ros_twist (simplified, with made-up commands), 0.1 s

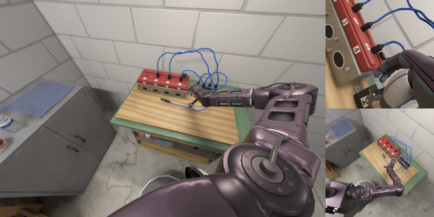R 503 -437 138, 36 -34 -87, 91 -7 40, 31, tips 13 18 104, 20 61 106, 5 61 105, -8 33 56, -18 32 50. Base. Head -25 52. Camera 118 -36 645, 55 -26 -79, -43 -90 0

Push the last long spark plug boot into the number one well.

twist: {linear: {x: -0.030, y: 0.050, z: -0.042}, angular: {x: 0.58, y: -0.20, z: -0.35}}
gripper: {position: 0.031}
thumb: {thumb_x: 0.000, thumb_y: 0.000, thumb_z: 0.000}
index: {index_x: 0.000, index_y: 0.000, index_z: 0.000}
middle: {middle_x: 0.000, middle_y: 0.000, middle_z: 0.000}
ring: {ring_x: 0.000, ring_y: 0.000, ring_z: 0.000}
little: {little_x: 0.000, little_y: 0.000, little_z: 0.000}
cmd_vel: {linear: {x: 0.000, y: 0.000}, angular: {z: 0.00}}
head: {pan: 0.00, tilt: 0.00}
